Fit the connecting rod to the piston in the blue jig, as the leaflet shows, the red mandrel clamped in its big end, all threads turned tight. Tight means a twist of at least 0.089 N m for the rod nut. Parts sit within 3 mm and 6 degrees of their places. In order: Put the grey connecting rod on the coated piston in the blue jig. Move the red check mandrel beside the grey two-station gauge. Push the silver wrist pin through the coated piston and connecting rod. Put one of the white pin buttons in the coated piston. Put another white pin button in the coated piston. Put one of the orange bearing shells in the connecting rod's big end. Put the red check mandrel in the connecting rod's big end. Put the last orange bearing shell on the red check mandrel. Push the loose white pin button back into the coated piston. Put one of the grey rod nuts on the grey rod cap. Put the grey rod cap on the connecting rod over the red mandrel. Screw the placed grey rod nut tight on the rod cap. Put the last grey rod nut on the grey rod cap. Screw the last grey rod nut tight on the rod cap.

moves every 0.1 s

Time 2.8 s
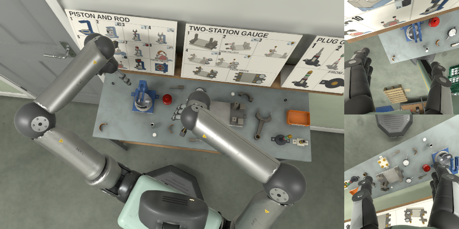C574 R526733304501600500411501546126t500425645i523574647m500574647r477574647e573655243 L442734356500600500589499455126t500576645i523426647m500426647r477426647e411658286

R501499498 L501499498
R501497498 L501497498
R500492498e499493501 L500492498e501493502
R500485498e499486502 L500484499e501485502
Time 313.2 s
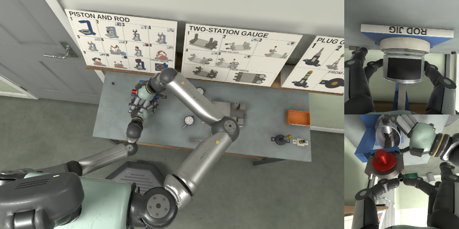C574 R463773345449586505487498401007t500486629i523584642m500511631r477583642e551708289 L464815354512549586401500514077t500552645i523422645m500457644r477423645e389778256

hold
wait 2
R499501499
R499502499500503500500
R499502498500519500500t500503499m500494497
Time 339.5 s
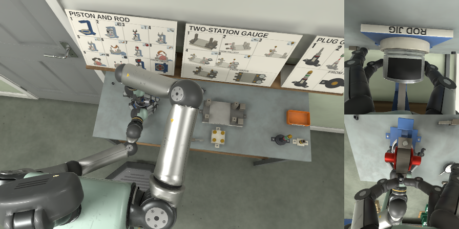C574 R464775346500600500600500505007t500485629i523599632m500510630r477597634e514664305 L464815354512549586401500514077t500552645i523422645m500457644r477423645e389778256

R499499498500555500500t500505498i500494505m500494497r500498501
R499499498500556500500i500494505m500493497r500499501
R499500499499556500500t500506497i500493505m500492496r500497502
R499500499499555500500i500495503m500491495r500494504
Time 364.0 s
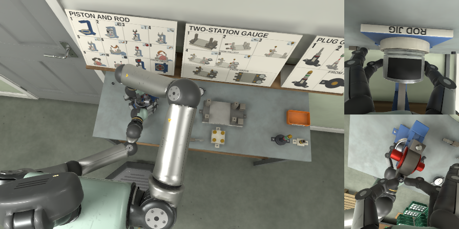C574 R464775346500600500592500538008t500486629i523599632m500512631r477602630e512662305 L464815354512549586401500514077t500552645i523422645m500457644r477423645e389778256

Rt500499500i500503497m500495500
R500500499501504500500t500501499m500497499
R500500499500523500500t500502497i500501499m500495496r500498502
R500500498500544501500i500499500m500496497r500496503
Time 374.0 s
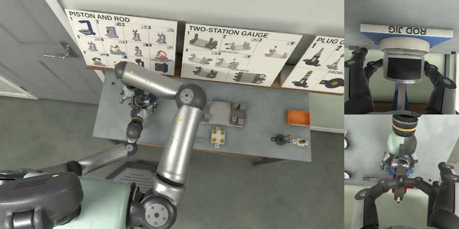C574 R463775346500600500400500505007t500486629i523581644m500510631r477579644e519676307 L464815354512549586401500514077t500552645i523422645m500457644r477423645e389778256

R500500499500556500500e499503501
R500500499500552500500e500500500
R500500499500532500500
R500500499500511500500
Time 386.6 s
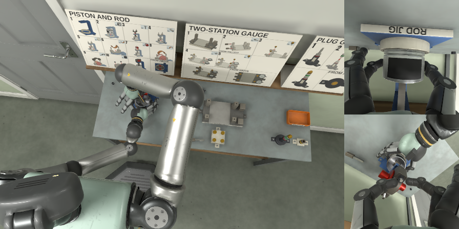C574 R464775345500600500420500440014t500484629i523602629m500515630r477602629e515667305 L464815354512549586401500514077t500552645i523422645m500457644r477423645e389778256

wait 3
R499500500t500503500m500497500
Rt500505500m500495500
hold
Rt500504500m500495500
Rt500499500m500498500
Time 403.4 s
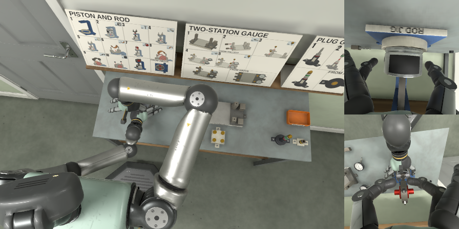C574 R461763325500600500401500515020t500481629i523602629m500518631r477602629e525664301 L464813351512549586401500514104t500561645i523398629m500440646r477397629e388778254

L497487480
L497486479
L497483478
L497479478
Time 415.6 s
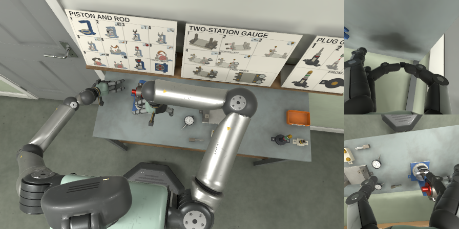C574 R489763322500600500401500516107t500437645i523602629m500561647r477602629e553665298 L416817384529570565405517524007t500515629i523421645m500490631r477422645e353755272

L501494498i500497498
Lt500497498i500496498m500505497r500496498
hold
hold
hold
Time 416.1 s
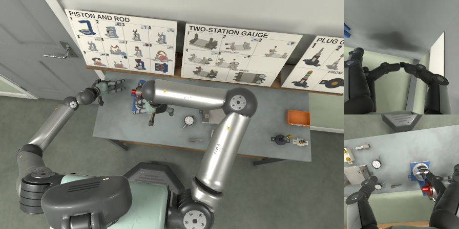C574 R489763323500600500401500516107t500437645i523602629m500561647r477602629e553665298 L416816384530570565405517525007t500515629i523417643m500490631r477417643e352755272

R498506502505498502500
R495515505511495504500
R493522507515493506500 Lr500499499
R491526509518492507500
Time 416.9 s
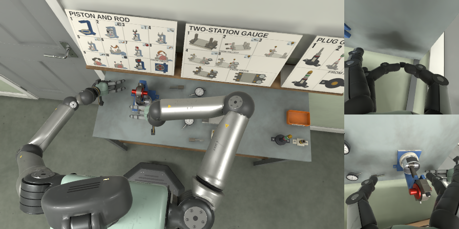C574 R480783329485590541401486493107t500437645i523602629m500561647r477602629e555681302 L416816384530570565405517525007t500515629i523416642m500490631r477416642e352755272

R482537501523495502500
R482536504523498500500
R483532507521504497500
R482528509519510496500
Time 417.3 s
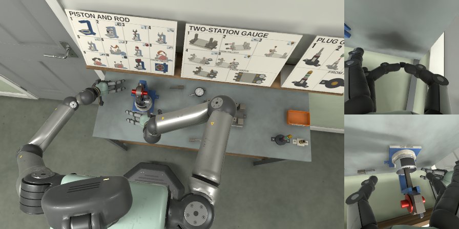C574 R472799332484572567401491487107t500437645i523602629m500561647r477602629e545702306 L416816384530570565405517525007t500515629i523416642m500490631r477416642e352755272

R480522511518513496500e460576492
R481517512516515495500e466584480
R485514510513514495500e470571474
R490512508511513496500
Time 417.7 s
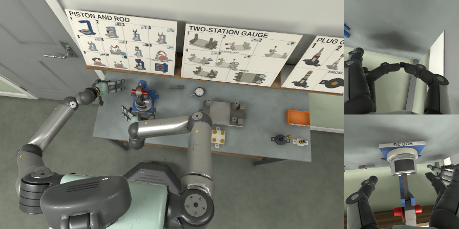C574 R464807338504556583400499506107t500437645i523602629m500561647r477602629e531734299 L416816384530570565405518525007t500515629i523416642m500490631r477416642e352755272

R494507505508508498500
hold
hold
R501499499500500500500
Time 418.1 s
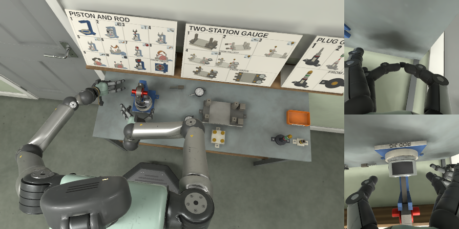C574 R463809340511550586401500513107t500437645i523602629m500561647r477602629e526741296 L416816384530570565405518525007t500515629i523416642m500490631r477416642e353755272

hold
hold
R501502505
R501505512500500499500
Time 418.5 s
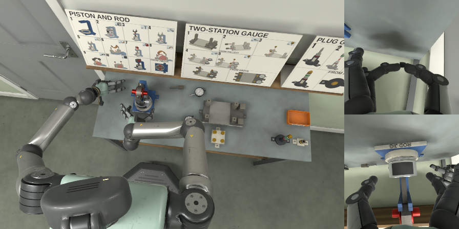C574 R463809340511550586401500513107t500437645i523602629m500561647r477602629e525739297 L416816384530570565405517525007t500515629i523416642m500490631r477416642e353755272

R501507517
R501508518500499499500
R501507516
R502506514500500500500
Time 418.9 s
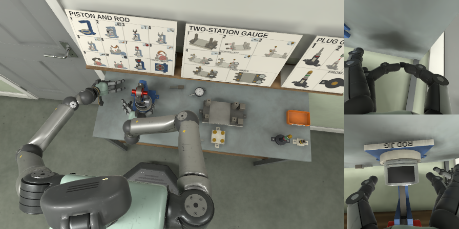C574 R463813348511549586401502512107t500437645i523602629m500561647r477602629e519730302 L416816384530570565405518525007t500515629i523416642m500490631r477416642e352755272

R503506512 L501499498
R502505510e488487506
R501503505
hold
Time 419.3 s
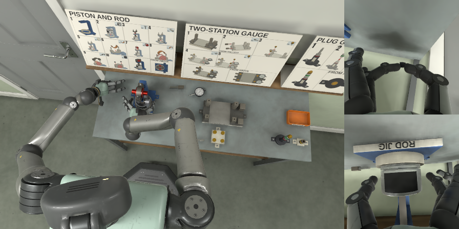C574 R464815353512549586401502512107t500437645i523602629m500561647r477602629e515726303 L416816384530570565405517525007t500515629i523416642m500490631r477416642e352755272

R502499499
hold
R501499499
hold
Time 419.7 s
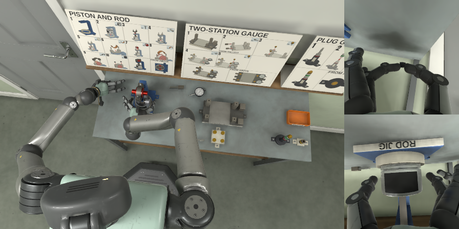C574 R464815353512550586401502512107t500437645i523602629m500561647r477602629e515726303 L416816384530570565405517525007t500515629i523416642m500490631r477416642e352755272

Rt500505500m500496500
Rt500508500m500493500
Rt500511500m500490500
Rt500510500m500489500
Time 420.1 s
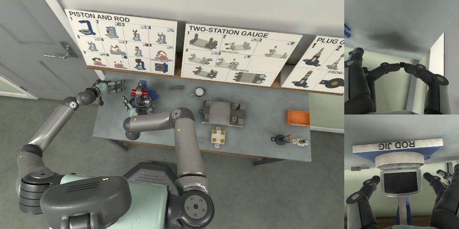C574 R464816353512550586401502512092t500444645i523602629m500554647r477602629e515726303 L416816384530570565405518525007t500515629i523416642m500490631r477416642e352755272

Rm500488500
Rt500505500m500495500
Rm500495499
Rt500496500m500496500
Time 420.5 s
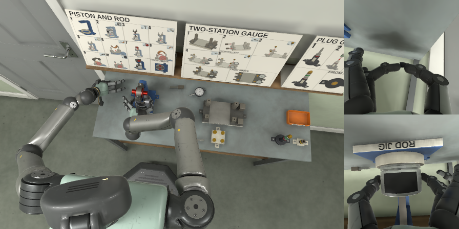C574 R464816353512550586401502512081t500448645i523602629m500547646r477602629e515726303 L416816384530570565405517525007t500515629i523416642m500490631r477416642e352755272

Rt500501501i500497503m500489500r500497503
Rt500507501i500495504m500483499r500494505
Rt500512501i500494505m500481499r500494505
Ri500494505m500484498r500494505
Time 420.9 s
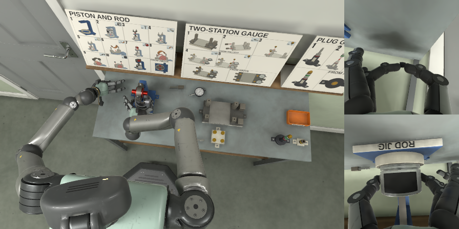C574 R464816353512550586401502512078t500447645i523597633m500542647r477597634e515726303 L416816384530570565405518525007t500515629i523416642m500490631r477416642e352755272

Rt500517499i500494505m500480494r500494505
Ri500493505r500493505
Ri500493505r500493505
Rt500514499i500493504r500493504
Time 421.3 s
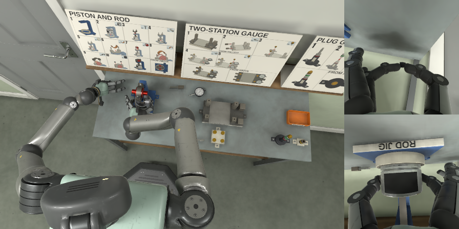C574 R464816353512550586401502513077t500449645i523590639m500543645r477590639e515726303 L416816384530570565405517525007t500515629i523416642m500490631r477416642e352755272

Rt500514500i500493504m500479496r500494504
Ri500493504r500495503
Rt500514500i500493504r500495503
Ri500494503r500497501
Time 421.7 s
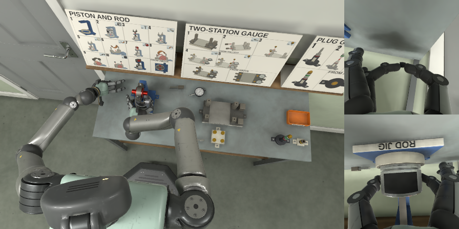C574 R464816353512550586401502513077t500448645i523582643m500543644r477584643e515726303 L416816384530570565405518525007t500515629i523416642m500490631r477416642e352755272

Rr500498501
Rr500498501
Ri500498501r500497501
Rr500498501
Rr500498501
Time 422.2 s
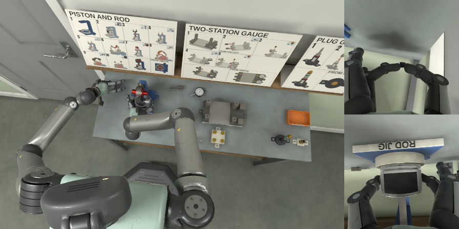C574 R464816353512550586401502513077t500448645i523579645m500543644r477580644e515726303 L416816384530570565405517525007t500515629i523416642m500490631r477416642e352755272

Rr500498501
Rt500515500
Rr500499500
Rr500499500
Rr500499500
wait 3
Rm500480497
Rt500515499
hold
hold
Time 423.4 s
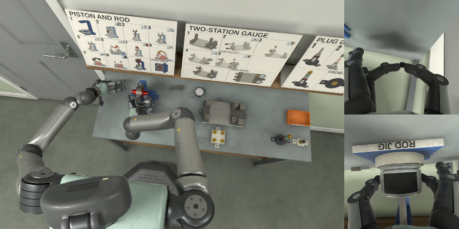C574 R464816353512550586401502513077t500448645i523578645m500543644r477577645e515726303 L416816384530570565405517525007t500515629i523416642m500490631r477416642e352755272

hold
hold
Rt500514500
hold
hold
Rt500515499
hold
hold
hold
Rt500514499
hold
hold
hold
Rt500515500
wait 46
Re505501500
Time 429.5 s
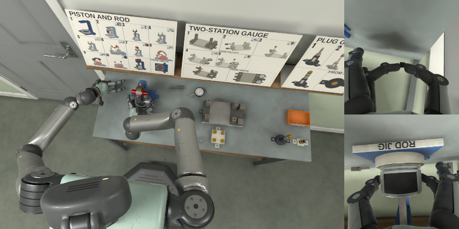C574 R464816353512550586401502513077t500448645i523578645m500543644r477577645e515726303 L416816384530570565405517525007t500515629i523416642m500490631r477416642e352755272

Re514505499
Rt500515499e518508498
Re517508497
Re517507497
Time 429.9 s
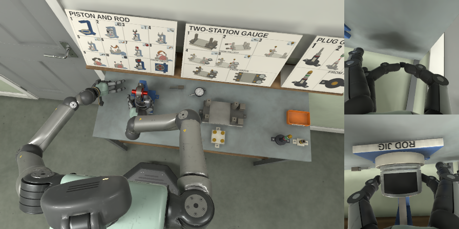C574 R464816353512550586401502513077t500448645i523578645m500543644r477577645e522730302 L416816384530570565405517525007t500515629i523416642m500490631r477416642e352755272

Rm500479497e514505497 L500498499m500504498
R501498498t500514499e513504497
Re512504497
Re510505497
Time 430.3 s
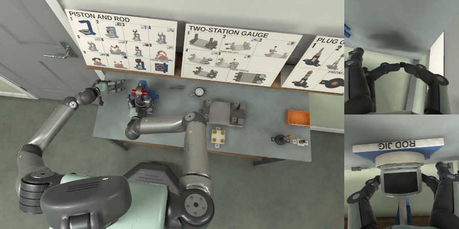C574 R464816353512550586401502513077t500448645i523578645m500543644r477577645e528733300 L416816384530570565405517525007t500515629i523416642m500490631r477416642e352755272

Re509505497
Re507505497
R501498499
hold
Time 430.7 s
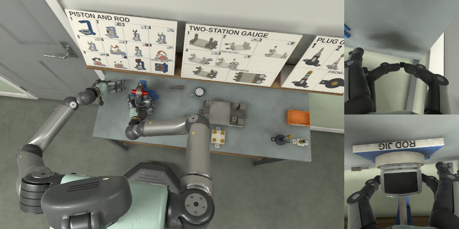C574 R464816353512550586401502513077t500448645i523578645m500543644r477577645e531735299 L416816384530570565405517525007t500515629i523416642m500490631r477416642e352755272

hold
hold
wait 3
R500498498
R499498498
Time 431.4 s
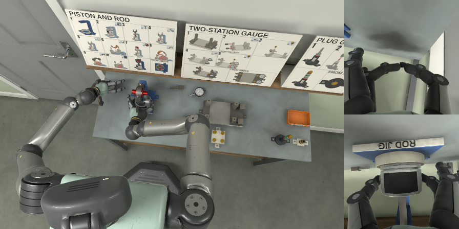C574 R464816353512550586401502513077t500448645i523578645m500543645r477577645e530735299 L416816384530570565405517525007t500515629i523416642m500490631r477416642e352755272

hold
R499498499t500514500
hold
hold
Rm500480497
Rt500515499
hold
hold
Rt500514500
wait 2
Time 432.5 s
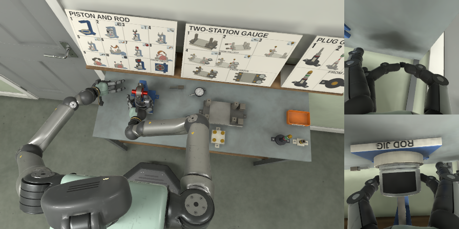C574 R463816353512550586401502512077t500448645i523578645m500543645r477577645e530735299 L416816384530570565405517525007t500515629i523416642m500490631r477416642e352755272

Rt500515499
hold
hold
Rt500514500
hold
hold
Rt500515500
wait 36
L501491496499500501500
L500481492497500502500
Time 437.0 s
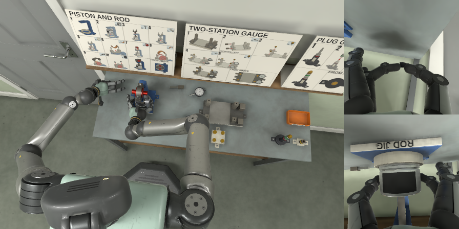C574 R463816353512550586401502513077t500448645i523578645m500543645r477577645e530735299 L416814383529571564405517524007t500515629i523416642m500490631r477416642e352755272

L500467488495500504500
L501455484493500505500t500496497m500505498
L502446481492500505500i500502500m500506497r500502501e496481521
L503442478493500506500t500495497i500503501m500507497r500504502
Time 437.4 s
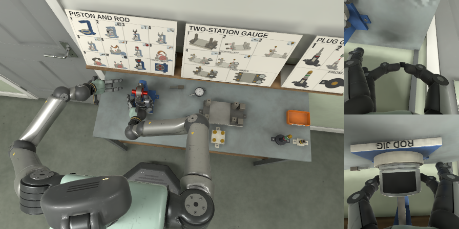C574 R463816353512550586401502513077t500448645i523578645m500543645r477577645e530735299 L416794376524578557404513523007t500514629i523418643m500490631r477417642e348749277

L508441474t500495497i500504502m500508496
L514444471501501501500t500494497i500503502m500509495r500504502e491474519
L520450468507502499500t500494496m500510494e481468510
Re501502499 L526456465510503496500i500502501e484479500
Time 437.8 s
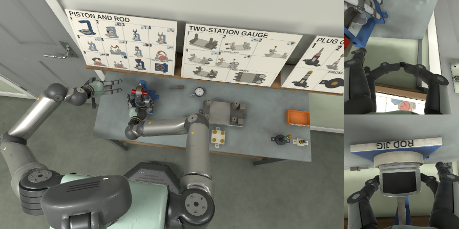C574 R463816353512550586401502513077t500448645i523578645m500543645r477577645e530734299 L422772363524575561404510526007t500514629i523421645m500490631r477421644e344738283

L535464468511504495500t500493496m500511494r500502501
L542471475512505495500
L545485488509504496500t500494497i500501500m500510495
L544498499505503498500m500509495
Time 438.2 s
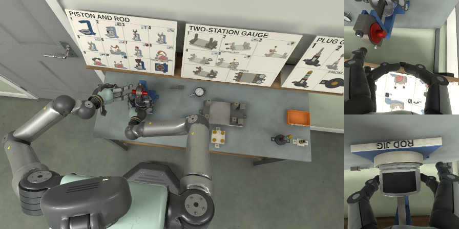C574 R463816353512550586401502513077t500448645i523578645m500543645r477577645e530735299 L440762355533564570406512533007t500514629i523422645m500490631r477422645e346740284

L543505506502503499500t500495498m500508496
L539509509500503499500t500496498i500498499m500506497r500499500
L537511510500502499500i500496498r500497499
L535511510501502500500m500507496
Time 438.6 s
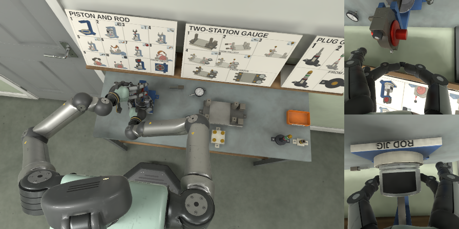C574 R463816353512550586401502513077t500448645i523578645m500543645r477577645e530735299 L457767360536563569408513536007t500514629i523420644m500490631r477420644e360748289

L529508507501502500500t500495497i500499500m500508495r500499500
L521505504i500501501m500509495r500501500
L510502502500501499500i500502501m500508495r500502501
L503499500t500496498i500501500m500506497r500501500
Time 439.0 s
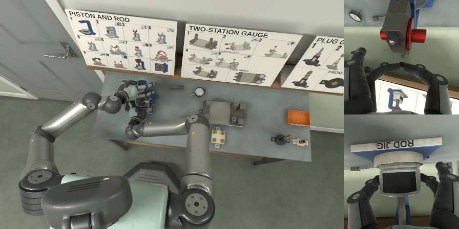C574 R463816353512550586401502513077t500448645i523578645m500543645r477577645e530735299 L464769362537563568408514538007t500514629i523421644m500490631r477421645e366751291

Li500498499r500498499
Li500496498m500506496r500496498
L501499498
hold
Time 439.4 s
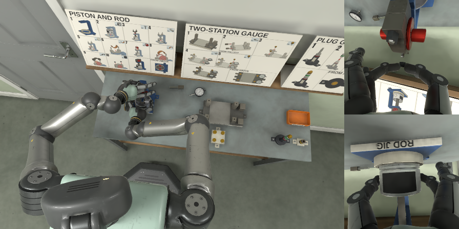C574 R463816353512550586401502513077t500448645i523578645m500543645r477577645e530735299 L464769362538563568408514538007t500514629i523418643m500490631r477418643e366751291

hold
hold
Li500498499r500498499
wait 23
L501499499500500501500
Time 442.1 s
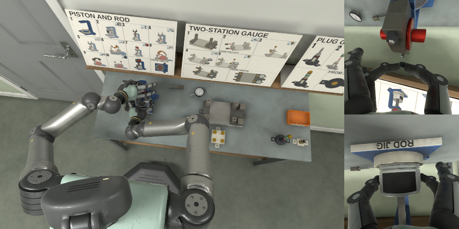C574 R463816353512550586401502513077t500448645i523578645m500543645r477577645e530735299 L464769362538563568408514538007t500514629i523416642m500490631r477416642e366751291

L502501500500500504500
L503502501500500507500
L504503501500500508500
L504502501500500508500
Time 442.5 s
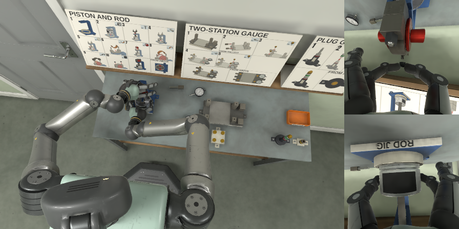C574 R463816353512550586401502513077t500448645i523578645m500543645r477577645e530735299 L465770363532566568408506538007t500514629i523416642m500490631r477416642e371751294

L503500500
hold
L500499499
hold
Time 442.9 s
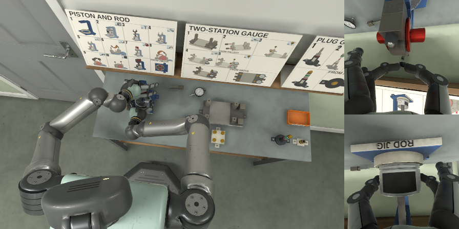C574 R463816353512550586401502513077t500448645i523578645m500543645r477577645e530735299 L465771363530567568408502538007t500514629i523416642m500490631r477416642e374751296

hold
hold
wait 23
L501500498501500501500
L501502498
